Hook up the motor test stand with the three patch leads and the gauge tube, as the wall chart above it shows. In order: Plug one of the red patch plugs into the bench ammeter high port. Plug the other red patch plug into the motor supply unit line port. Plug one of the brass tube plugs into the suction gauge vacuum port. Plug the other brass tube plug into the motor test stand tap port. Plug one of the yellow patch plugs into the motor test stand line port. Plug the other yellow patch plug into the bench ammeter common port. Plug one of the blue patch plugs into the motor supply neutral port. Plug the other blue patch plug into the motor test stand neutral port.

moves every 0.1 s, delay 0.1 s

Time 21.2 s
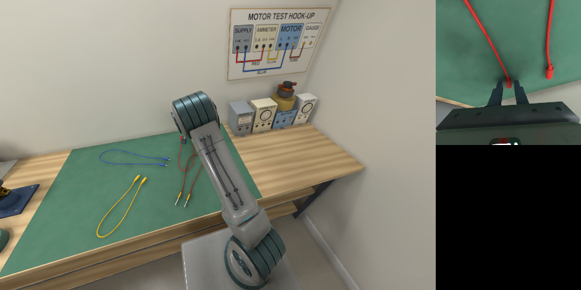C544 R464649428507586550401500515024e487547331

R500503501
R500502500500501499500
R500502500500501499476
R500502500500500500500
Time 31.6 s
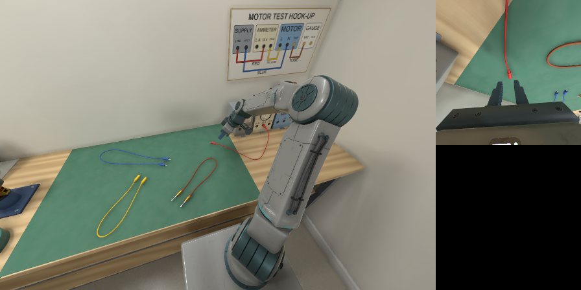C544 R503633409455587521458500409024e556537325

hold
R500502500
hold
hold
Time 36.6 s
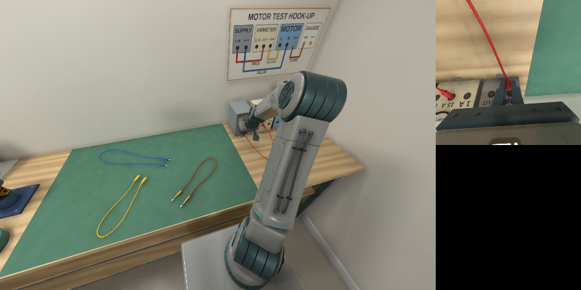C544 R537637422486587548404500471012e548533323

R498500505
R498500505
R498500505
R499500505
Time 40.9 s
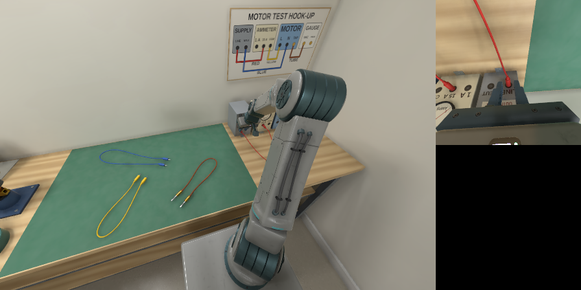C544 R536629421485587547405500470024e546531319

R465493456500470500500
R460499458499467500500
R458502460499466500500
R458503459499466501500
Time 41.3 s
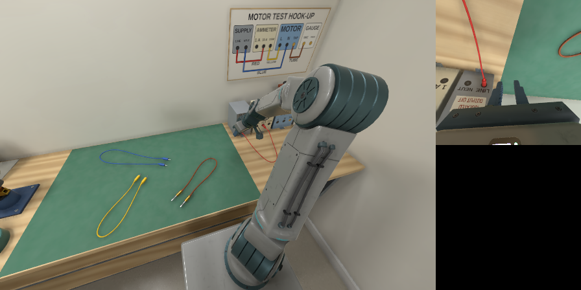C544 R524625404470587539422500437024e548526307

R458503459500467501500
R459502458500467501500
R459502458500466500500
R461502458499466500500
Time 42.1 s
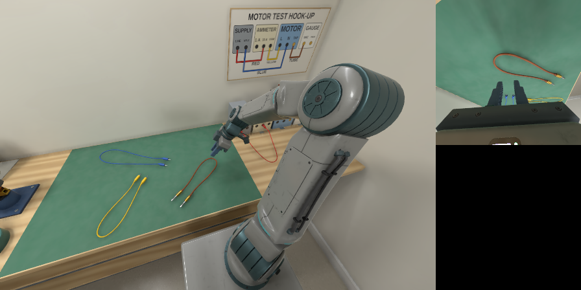C544 R492626370451587499503500400024e549525304

R463502458500467500500
R464502458500467500500
R464503459499467501500
R466507460499469500500
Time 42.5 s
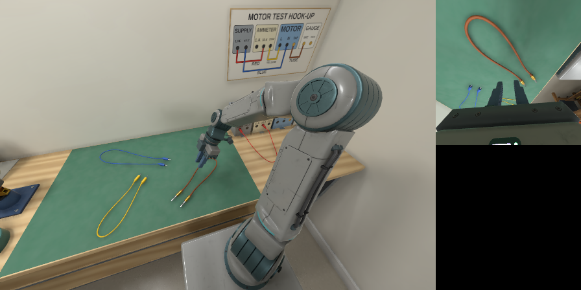C544 R477627353457587477548500412024e548527309

R470514465499475500500
R477521472499482500500
R487521484500490501500
R494515493
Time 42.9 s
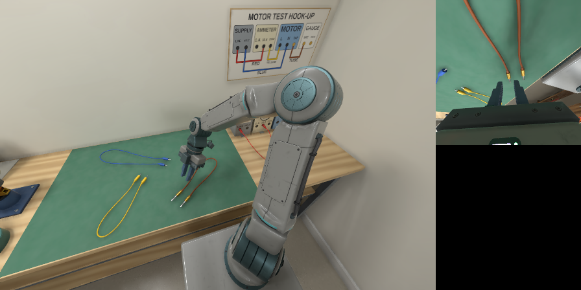C544 R465632339468587462576499435024e544531320

R499507498500500500500
hold
hold
hold
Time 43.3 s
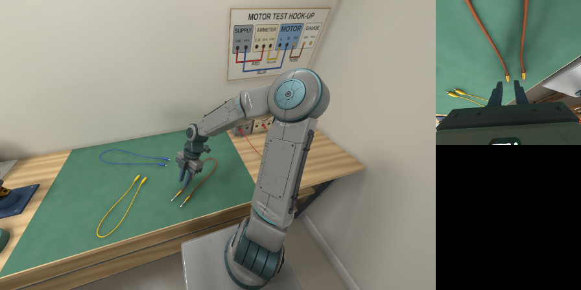C544 R463637337469587461578500437024e543533324

R500500500
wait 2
R497504497
R494510494
R489519489
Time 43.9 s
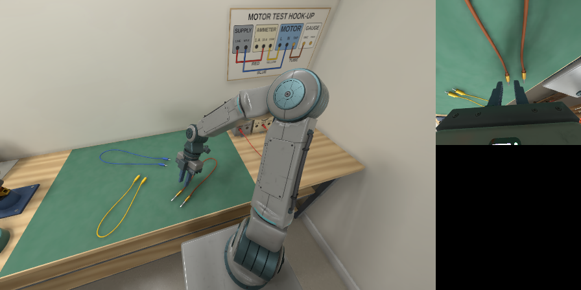C544 R463638336469587461578500437024e543533324

R485525485
R486525486
R491521491
R497513496
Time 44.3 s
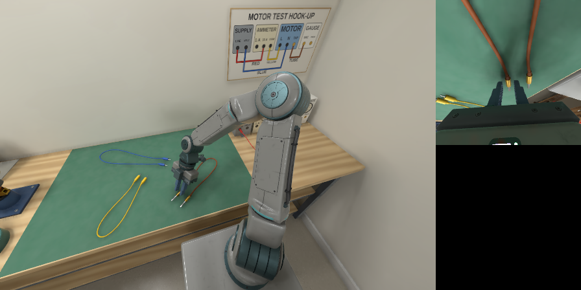C544 R458647331469586461578499437024e538537331

R499508498
hold
R499505499500499500476
hold
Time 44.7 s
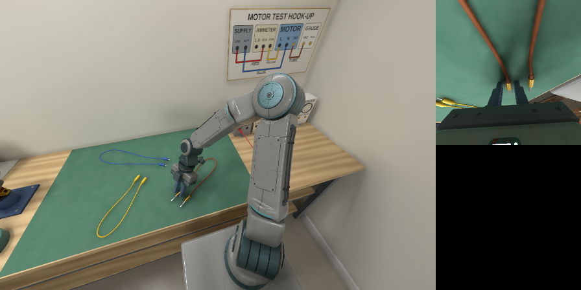C544 R457649331468586461578500437024e537538333

hold
hold
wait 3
R499499499
R499491500
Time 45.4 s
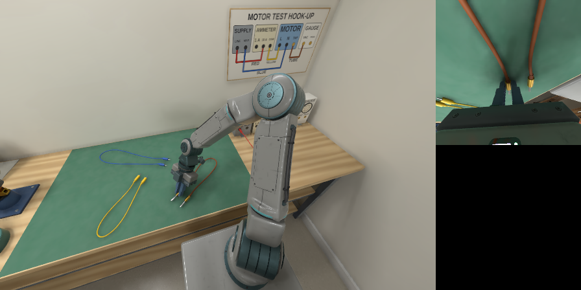C544 R457649330469586461578500438012e537538333

R501475502501502500500
R505462507501505501500
R514462520502513503500
R524471534504521504500
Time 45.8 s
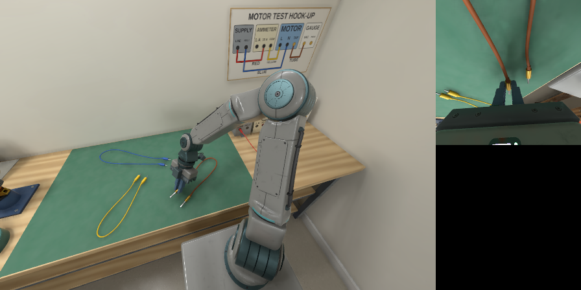C544 R458640331467587463576501435012e540533325

R533483544505528505500
R536493547507530505500
R537500550508530504500
R538500550508530503500
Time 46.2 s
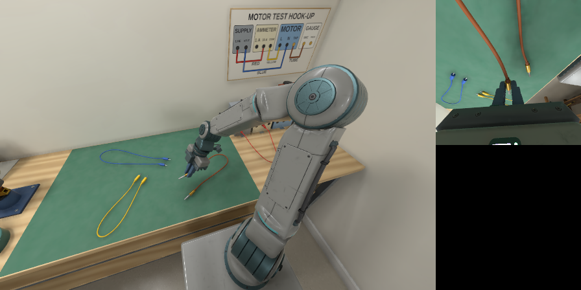C544 R469632347452586483550510414012e549528310

R541500549508531502500
R545500548509531501500
R550500545509530500500
R554499541508529499500
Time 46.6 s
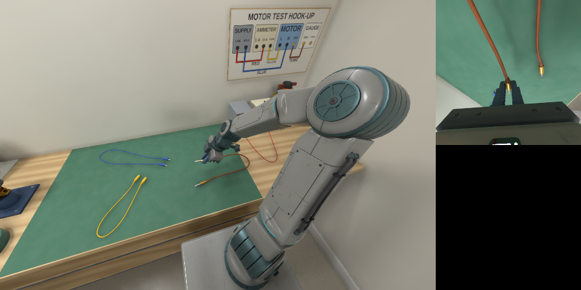C544 R485632367448584514509522403012e553526303

R559499536508528499500
R562499531508526498500
R565500525507523498500
R565500520505521497500
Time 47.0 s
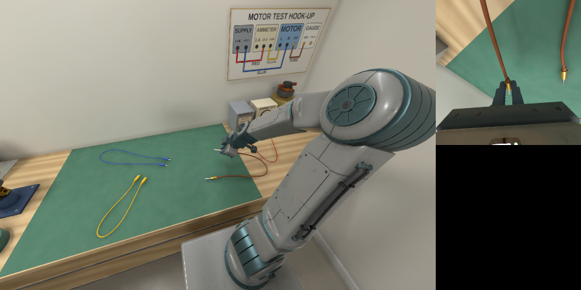C544 R508632382460582541472532409012e556525297

R566500516505520497500
R567499514505519497500
R567499513504519497500
R567499513504519496500
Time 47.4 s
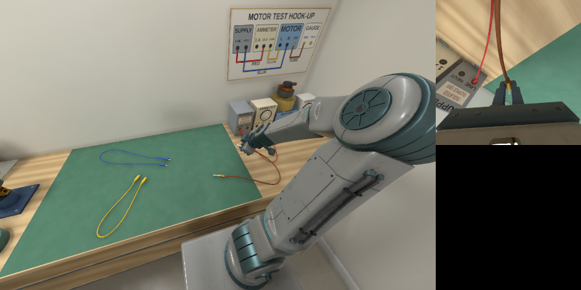C544 R535632390476579556450540423012e560526292

R565499513504519496500
R566499514504518496500
R565498517503517496500
R564498520502515496500
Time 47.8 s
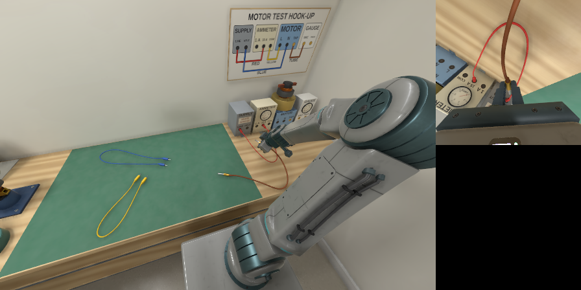C544 R562632395495577564434546441012e562527293

R562497523502514496500
R561498526502512497500
R559497529502511497500
R557497532501509497500
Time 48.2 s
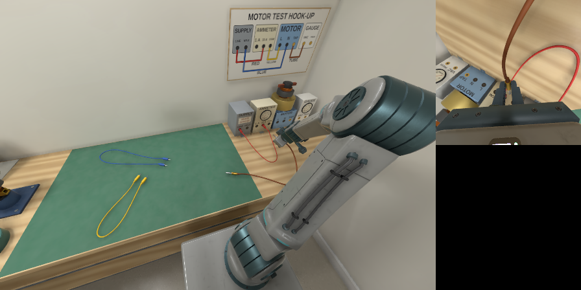C544 R587631404512575566426550456012e563529301

R556497535501508497500
R554497536501507498500e505520537
R554497536501507498500
R553496537501506498500
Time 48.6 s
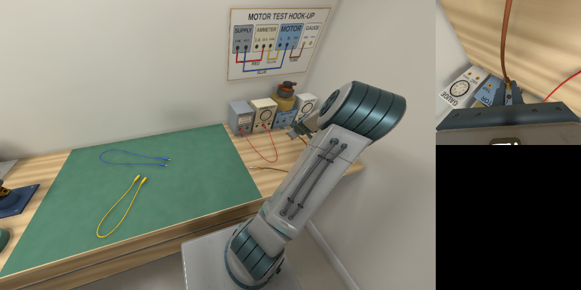C544 R610630418521573564423553465012e567536314

R553497537501506498500
R551499537501506498500
R543504537501505498500
R534509535501504498500
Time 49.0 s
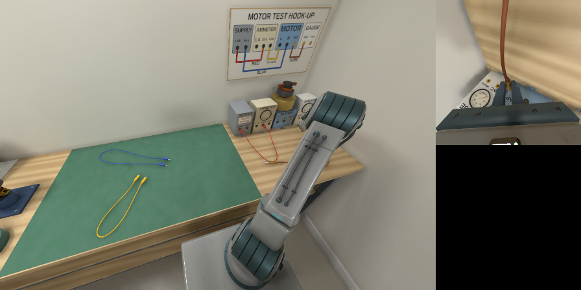C544 R632629432529572563421555473012e570548329

R523515531
R512517527
R505514520
R501509513500500500500
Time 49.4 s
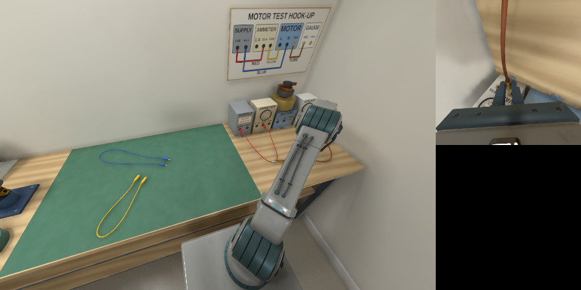C544 R643634444532571562421556476012e574563341

R501504505
R500501502
hold
hold
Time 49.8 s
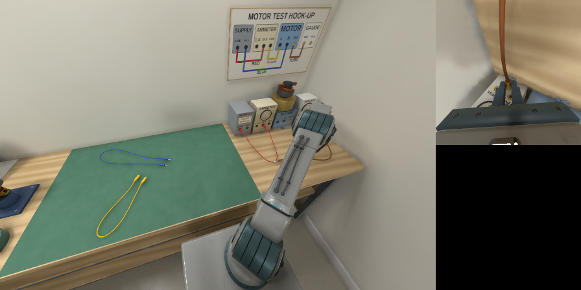C544 R643637448532571562421556476012e575567344

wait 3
R500500501
R499500502
R499501504
R498501505
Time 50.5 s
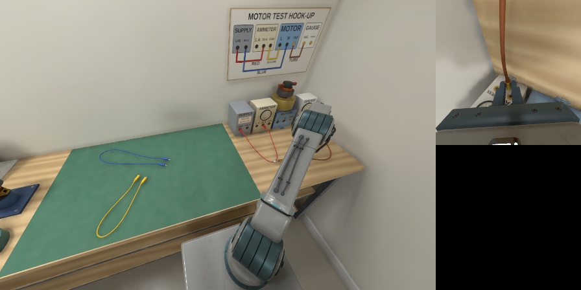C544 R643637448532571562421556476012e575567344

R498501505500501500500
R498500504
R499500504
R500500504
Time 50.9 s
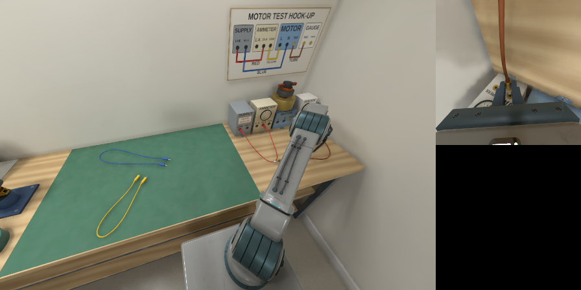C544 R642637450533572562421556477012e574568346

R499500505
R498500505
R498500505
R498500505
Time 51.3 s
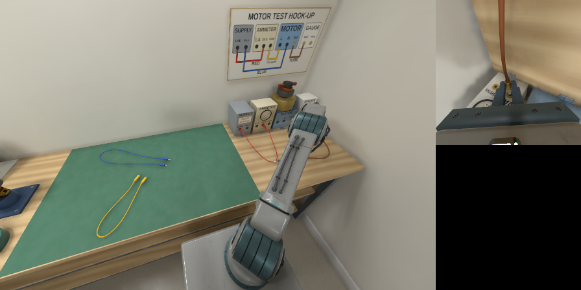C544 R642637452532572562421556477012e574570347

R498499506
R498500505
R499500505
R499500505
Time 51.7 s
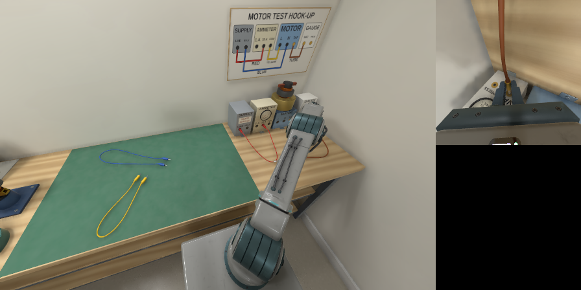C544 R641637454532572562421556477012e573572348

R499500506
R499500506
R498500506
R498500507
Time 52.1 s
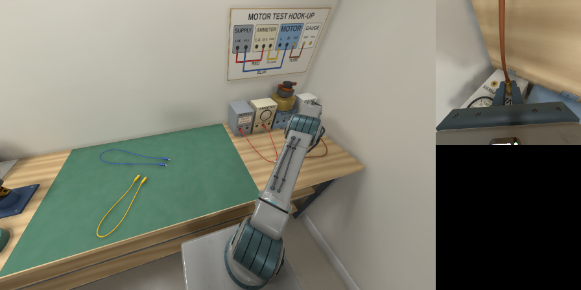C544 R641637456532572562421556476012e573574350

R498500508
R498500508
R498500508
R498500509
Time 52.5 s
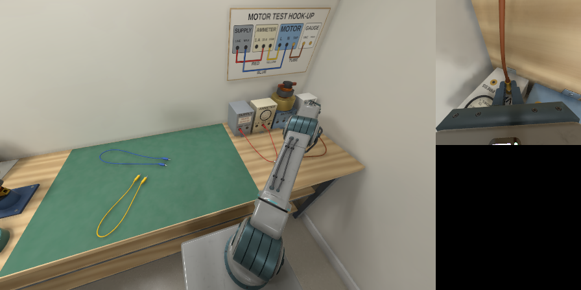C544 R640637458532572561421556476012e572576351

R497500511
R496500513
R495500514
R496500513
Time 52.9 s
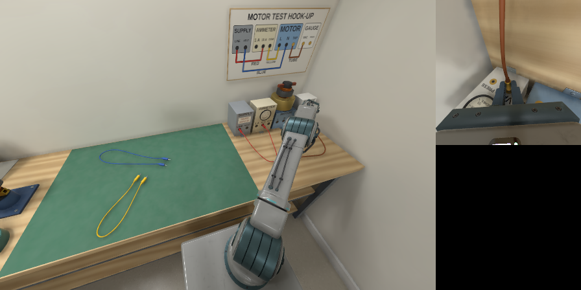C544 R639637460533573561420556476012e572578352

R496500510
hold
R497499508
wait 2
R498500505
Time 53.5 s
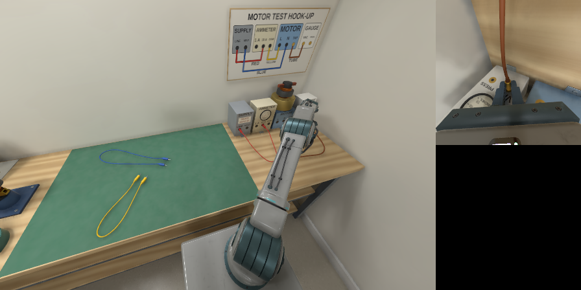C544 R639637461533573560420556476012e571579354

R499500502
R499500500
R499499498
R500499498
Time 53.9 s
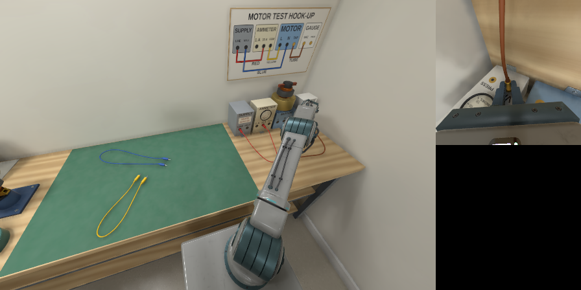C544 R640637460533572561421556477012e571578353

hold
hold
R499499500500500500500 B500500500
hold
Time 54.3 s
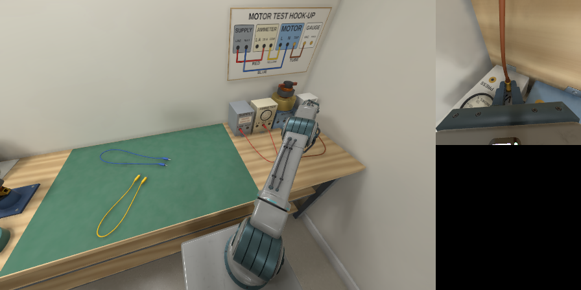C544 R640637460533572562421556477012e572578352

hold
R499499500
R500500500500500500500
hold
hold
hold
R500500500500500500512
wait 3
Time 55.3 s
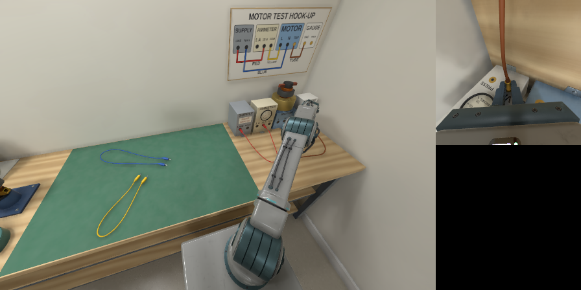C544 R640637460533572561421556477012e572578352

hold
hold
R500499498
R499496494
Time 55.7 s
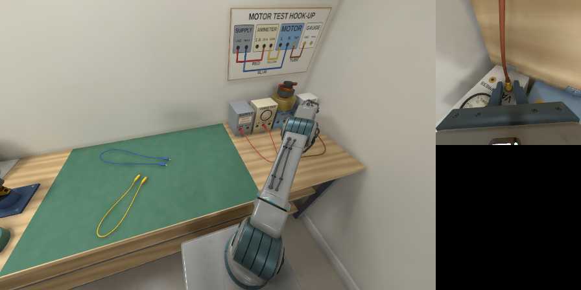C544 R640637460533572561421556477024e572578352

R497490488
R493483479500499501500
R489478470500496502500
R482480460499489504500
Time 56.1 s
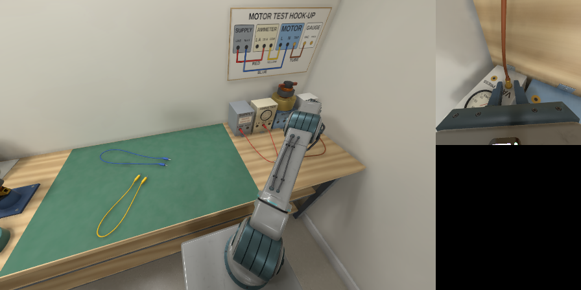C544 R638633454532572562421556476024e571570349

R475485455497482507500
R470492454495475509500
R468497456493471510500
R468501457492470510500
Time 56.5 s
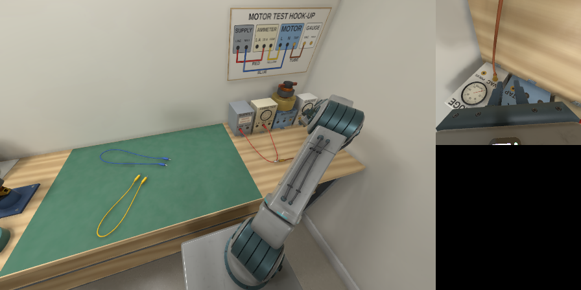C544 R628627436509576564425548454024e577554331

R468501456492470510500
R469501455491469509500
R470501454490469508500
R471501453489469507500
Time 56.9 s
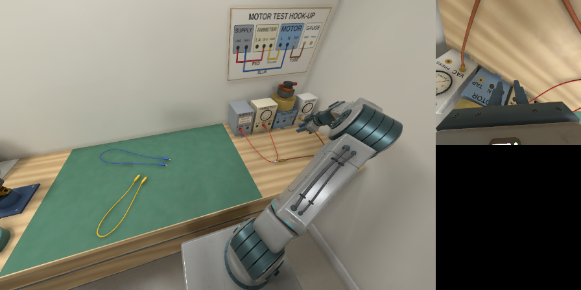C544 R616627419475582552447533422024e584550319

R471501452488470506500
R472500451488470505500
R473501451487470503500
R474502451487470502500
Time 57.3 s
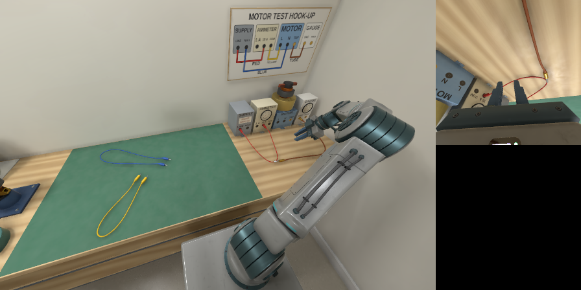C544 R604627400454585524481517403024e586550315

R475505453487471501500
R477514461490476500500
R481521471492482500500
R488521483495490500500
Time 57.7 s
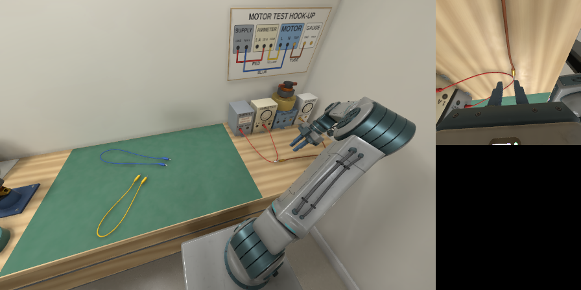C544 R595631382451587494517503401024e583547315

R494515493
hold
R499503500
hold
